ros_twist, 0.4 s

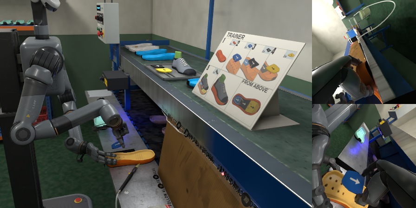R 379 -205 117, 33 -4 -94, 26 96 5, 33, tips 17 11 124, 26 75 125, 6 45 64, -14 43 56. L 326 -194 33, 98 -7 -17, 5 99 -11, 83, tips 21 -16 124, 29 -104 124, 6 -127 120, -20 -124 114. Base. Camera 121 -1433 751, 31 89 -33, 95 -32 2

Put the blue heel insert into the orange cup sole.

right_twist: {linear: {x: -0.031, y: -0.011, z: -0.062}, angular: {x: -0.04, y: -0.03, z: 0.25}}
right_gripper: {position: 0.018}
right_thumb: {thumb_x: 0.000, thumb_y: 0.000, thumb_z: 0.000}
right_index: {index_x: 0.000, index_y: 0.000, index_z: 0.000}
right_middle: {middle_x: 0.000, middle_y: 0.000, middle_z: 0.000}
right_ring: {ring_x: 0.000, ring_y: 0.000, ring_z: 0.000}
left_twist: {linear: {x: 0.000, y: 0.000, z: 0.000}, angular: {x: 0.00, y: 0.00, z: 0.00}}
left_gripper: {position: 0.068}
left_thumb: {thumb_x: 0.000, thumb_y: 0.000, thumb_z: 0.000}
left_index: {index_x: 0.000, index_y: 0.000, index_z: 0.000}
left_middle: {middle_x: 0.000, middle_y: 0.000, middle_z: 0.000}
left_ring: {ring_x: 0.000, ring_y: 0.000, ring_z: 0.000}
cmd_vel: {linear: {x: 0.000, y: 0.000}, angular: {z: 0.000}}
